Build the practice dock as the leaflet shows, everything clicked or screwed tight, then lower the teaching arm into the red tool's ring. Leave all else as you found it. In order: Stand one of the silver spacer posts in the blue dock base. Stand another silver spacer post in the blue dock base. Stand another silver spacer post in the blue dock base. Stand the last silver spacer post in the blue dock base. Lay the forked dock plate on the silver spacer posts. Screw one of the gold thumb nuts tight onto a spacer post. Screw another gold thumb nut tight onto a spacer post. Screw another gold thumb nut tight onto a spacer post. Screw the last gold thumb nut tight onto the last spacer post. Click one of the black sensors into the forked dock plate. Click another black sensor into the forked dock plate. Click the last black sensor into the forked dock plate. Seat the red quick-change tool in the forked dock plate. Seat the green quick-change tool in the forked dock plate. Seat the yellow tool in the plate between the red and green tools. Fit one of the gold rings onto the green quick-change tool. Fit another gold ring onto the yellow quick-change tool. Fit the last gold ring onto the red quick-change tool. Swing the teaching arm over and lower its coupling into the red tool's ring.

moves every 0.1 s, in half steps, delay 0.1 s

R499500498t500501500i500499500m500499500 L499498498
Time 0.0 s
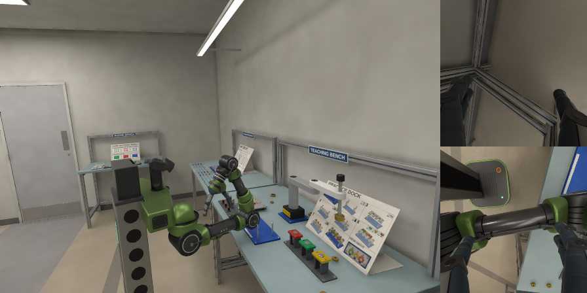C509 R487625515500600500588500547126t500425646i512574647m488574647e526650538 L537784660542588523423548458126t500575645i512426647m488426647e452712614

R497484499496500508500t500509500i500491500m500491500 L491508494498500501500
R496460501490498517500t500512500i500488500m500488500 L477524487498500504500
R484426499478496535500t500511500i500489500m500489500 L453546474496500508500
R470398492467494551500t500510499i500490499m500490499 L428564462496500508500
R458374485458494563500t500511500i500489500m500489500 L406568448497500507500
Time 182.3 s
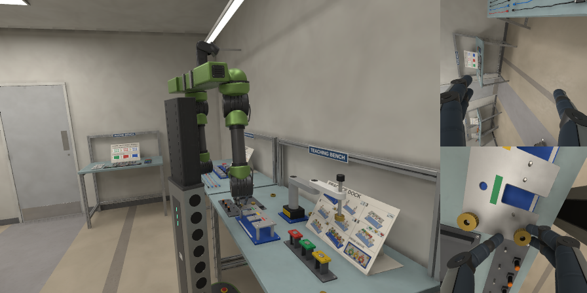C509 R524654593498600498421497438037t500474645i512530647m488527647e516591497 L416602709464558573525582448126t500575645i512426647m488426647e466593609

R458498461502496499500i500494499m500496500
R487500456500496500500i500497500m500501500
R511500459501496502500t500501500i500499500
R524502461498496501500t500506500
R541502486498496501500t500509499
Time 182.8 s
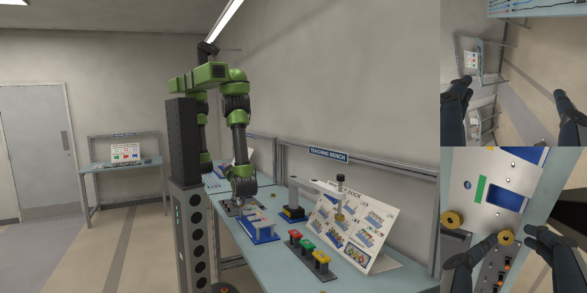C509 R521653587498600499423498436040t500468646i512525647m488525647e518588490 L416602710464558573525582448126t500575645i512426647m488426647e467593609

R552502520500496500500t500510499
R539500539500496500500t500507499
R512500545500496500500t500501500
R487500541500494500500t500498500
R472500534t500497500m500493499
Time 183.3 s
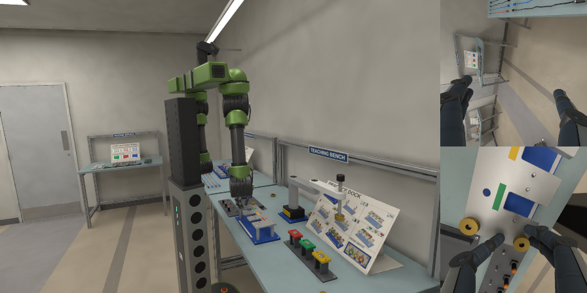C509 R526653591498600498425497434035t500476645i512525647m488533648e514590495 L416602709464558573525582448126t500575645i512426647m488426647e466593609

R458498502502496499500m500490498
R447498476502496499500m500490498
R462498458i500495499m500495499
R488500455500496500500m500500501
R513500459500496500500i500499500m500502501
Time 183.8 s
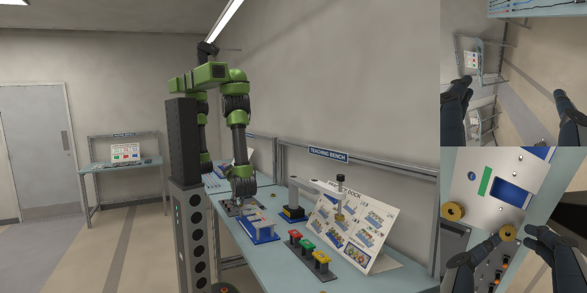C509 R519653589499600499427498431038t500469646i512525647m488523646e518589492 L416602710464558573525582448126t500575645i512426647m488426647e466593609

R528502464498496501500t500506499
R543502492498496501500t500509499
R552502523498496501500t500510499m500501500
R534500542500494500500t500507499
R509500545t500501500
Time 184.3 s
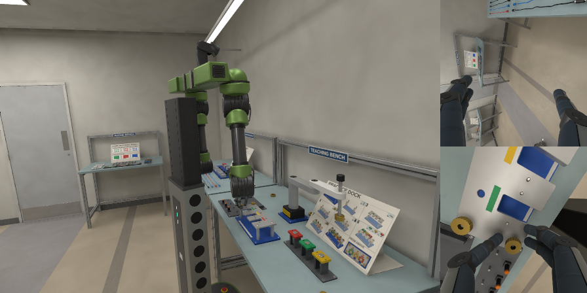C509 R527654589498600498429497429032t500476645i512525647m488527647e514589492 L416601709464558573525582448126t500575645i512426647m488426647e467593609

R483500538502494499500t500498500
R471498532m500493499
R457498501502496499500t500498500m500490498
R449498472501496502500t500498500m500491498
R465498456500496500500t500499500i500495499
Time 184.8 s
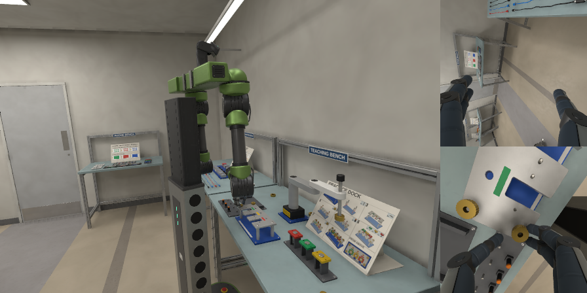C509 R521653592498600498432498427034t500474645i512527647m488524646e516590494 L416602709464558573525582448126t500575645i512426647m488426647e466593609

R493500454500496500500m500501500
R516498460500496500500
R527502462498496501500t500506499
R522500468t500509499
Rt500510499
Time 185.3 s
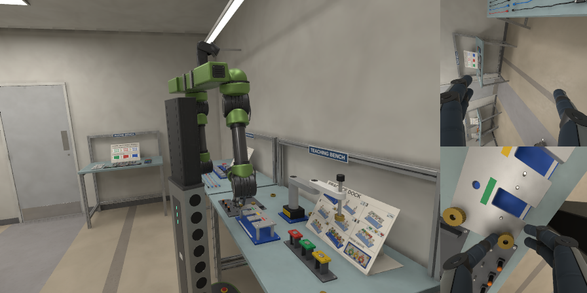C509 R523653585498600498434497425038t500469646i512525647m488524646e516587487 L416602710464558573525582448126t500575645i512426647m488426647e466593609

R503500491t500509498
Rt500507498
hold
hold
R520500525500498500500
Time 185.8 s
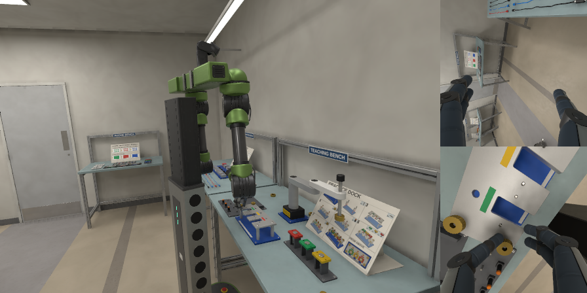C509 R523653584498600498434497425032t500475645i512525647m488525646e516587486 L416602710464558573525582448126t500575645i512426647m488426647e467593609

R534500547t500503500
R526500555502496499500
R503500547502496499500t500498501
R482500537502494499500t500496501
R470500528m500493499
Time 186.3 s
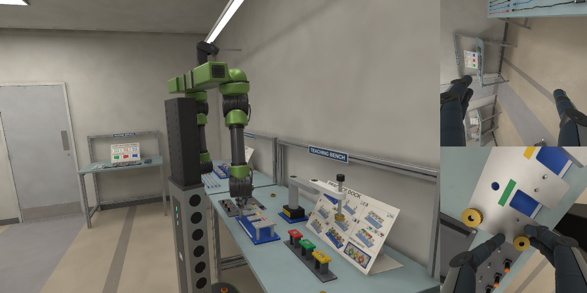C509 R526654592498600498436497423035t500477645i512525647m488532647e514590494 L416602709464558573525582448126t500575645i512426647m488426647e466593609

R459498497500496500500m500491499
R451496468501496502500m500491499
R467498452501496502500i500495499m500495500
R496498455500496500500m500499500
R519500460500496500500m500502500
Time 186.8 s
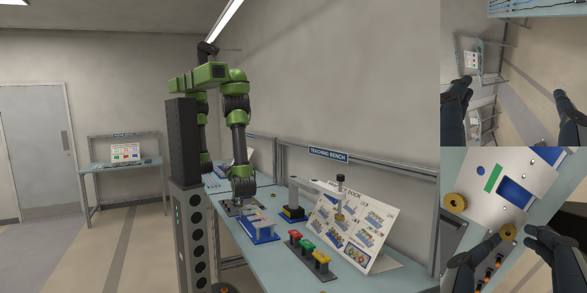C509 R519653589498600499439498421038t500469647i512525647m488523646e517588490 L416602710464558573525582448126t500575645i512426647m488426647e466593609

R532502469500496500500i500501500
R544504497500496500500t500508498i500501500
R548504530500496500500t500510498
R530502547500496500500t500507498
R502500545499494498500t500501500
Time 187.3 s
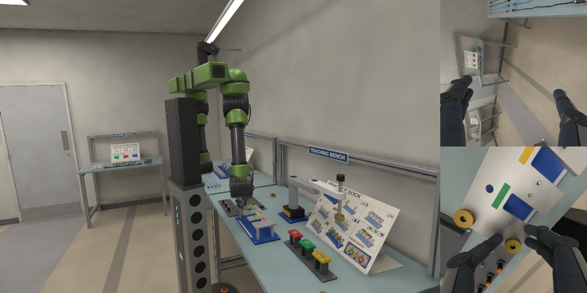C509 R527654589498600498441498419033t500476645i512525647m488527647e513589491 L416601709464558573525582448126t500575645i512426647m488426647e467593609

R478498535t500498501
R465498527500496500500m500493499
R456498496500496500500m500490499
R452496465501496502500t500499500i500498500m500490499
R472496452502496499500i500495499m500495499
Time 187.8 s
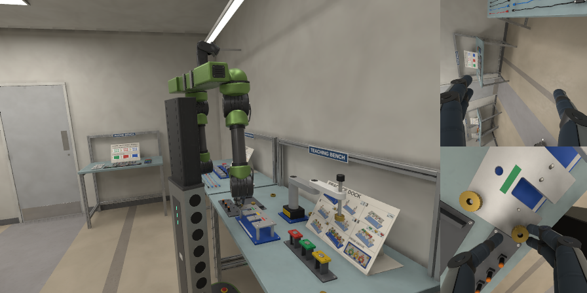C509 R521653592499600497444497417034t500474646i512527647m488524647e516589493 L416602709464558573525582448126t500575645i512426647m488426647e466593609

R497498453501496502500m500500499
R523500463500496500500i500499500m500502500
R536502471498496501500t500506499
R544504501t500509498
R545502534500496500500t500511498
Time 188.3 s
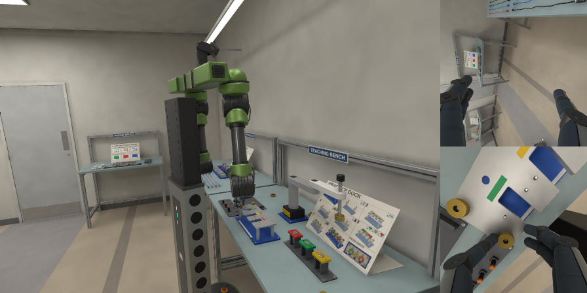C509 R524653586498600498447497415037t500470646i512525647m488524646e514587486 L416602710464558573525582448126t500575645i512426647m488426647e466593609

R524502549t500508498
R499500544500494500500t500501500
R475500534t500498501
R464498525502496499500t500497501m500493499
R458498492502496499500m500491499
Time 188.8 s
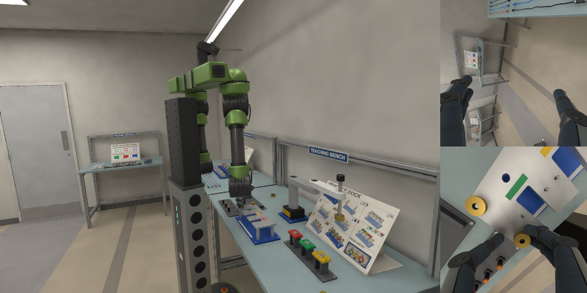C509 R524654593499600497450497414037t500475645i512527647m488531647e514590494 L416602709464558573525582448126t500575645i512426647m488426647e467593609

R456496460503496501500m500491498
R475496449501496502500i500495499m500496499
R502498453500496500500m500499500
R525500466500496500500i500499500m500502501
R536502475499496498500t500506499
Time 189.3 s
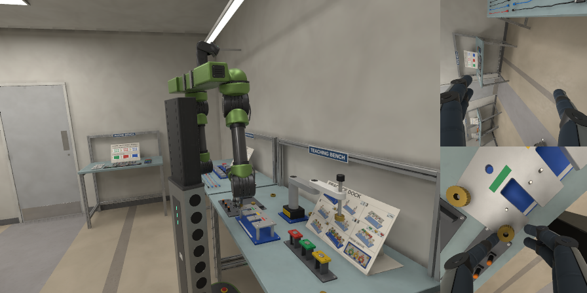C509 R521653588499600499453498412040t500467647i512525647m488524646e515587487 L416602710464558573525582448126t500575645i512426647m488426647e466593609

R544504504498496501500t500509498m500501500
R542502537500496500500t500510498
R521500551500496500500t500507499
R494500545500496500500t500501500
R473500531500496500500t500498501
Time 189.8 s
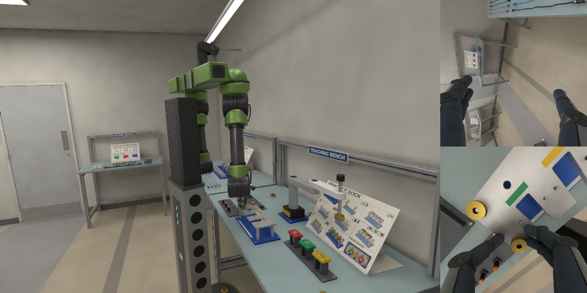C509 R527654591499600497455497411034t500477645i512525647m488531647e512589492 L416601709464558573525582448126t500575645i512426647m488426647e467593609

R463500520500496500500m500493499
R458498488502496499500m500490499
R457496459503496501500t500499500m500490498
R478496447501496502500i500496499m500495499
R504498453500496500500m500500499
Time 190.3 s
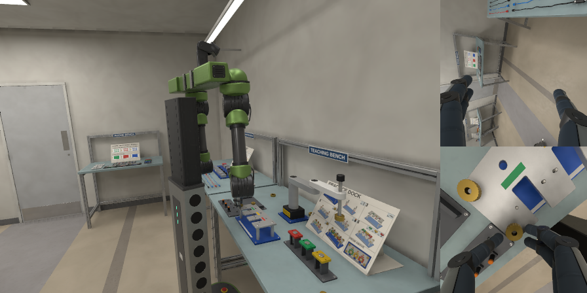C509 R520653589499600498458498409034t500472646i512525647m488522646e516588488 L416602710464558573525582448126t500575645i512426647m488426647e466593609

R526500467500496500500m500502501
R537502477499496498500t500506499
R543502507498496501500t500509498
R540502541498496501500t500511498m500501500
R517500554500496500500t500508498
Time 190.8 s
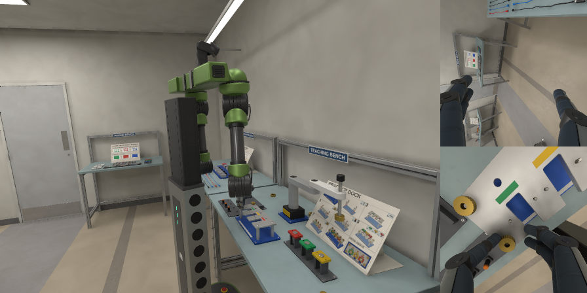C509 R526653588499600498461497408033t500474645i512525647m488525647e511588488 L416602709464558573525582448126t500575645i512426647m488426647e466593609

R492500544500496500500t500501500
R472500529502494499500t500498501
R461500517t500497501m500493499
R460498484502496499500m500490498
R459496455501496502500m500490498
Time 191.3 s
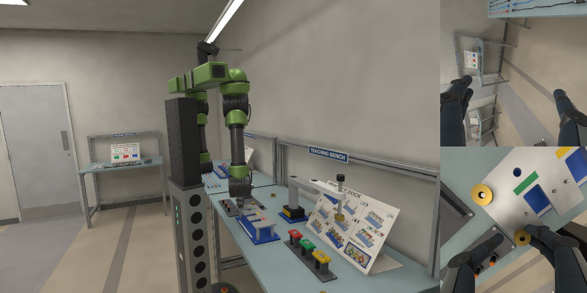C509 R523654593499600498464497407036t500475646i512529647m488527647e514589492 L417601709464558573525582448126t500575645i512426647m488426647e467593609

R482496445m500496499
R508498456500496500500m500500501
R530500470500496500500m500502501
R537502480t500506499
R521504503498498501500t500509498
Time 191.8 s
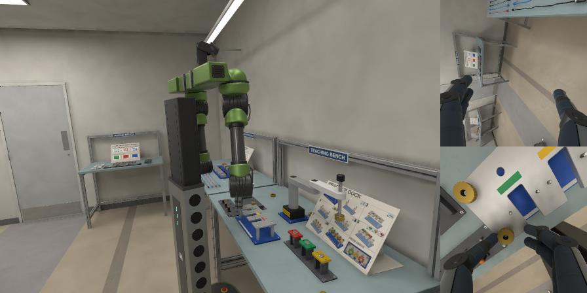C509 R523653587499600498467498405041t500467647i512525647m488524647e512587485 L416602710464558573526582448126t500575645i512426647m488426647e466593609

R499504527t500510498
R488502532t500509498
Rt500506499
hold
R498500504t500498501
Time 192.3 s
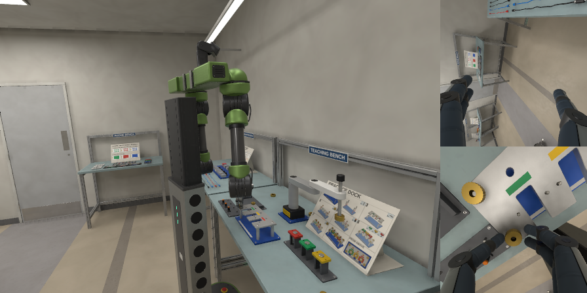C509 R523654590499600497468497405030t500478645i512525647m488525647e513588489 L416602709464558573525582448126t500575645i512426647m488426647e467593609

Rt500496501
hold
Rt500505500i500492500m500491500
Ri500495500m500495500
Rt500509497i500493498m500493498
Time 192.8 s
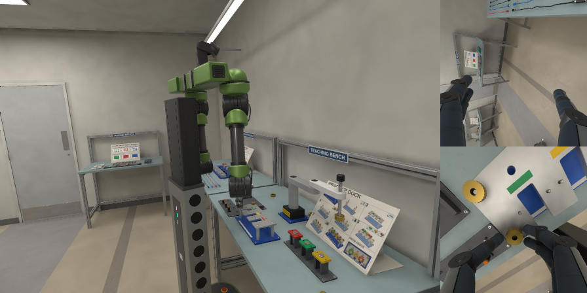C509 R523654591499600497468497405024t500479645i512520647m488520647e513588490 L416602709464558573525582448126t500575645i512426647m488426647e466593609

Rt500502500i500497500m500496500
Ri500499500m500499500
Rt500505499i500496499m500495499
Rt500507498i500494498m500494498
Rt500508497i500493498m500493497
Rt500508497
Rt500509497i500493498m500493498
Rt500509497i500492498m500492498
Rt500510496m500491497
R501498497502514499500t500511496i500491497
R501498497500538500500
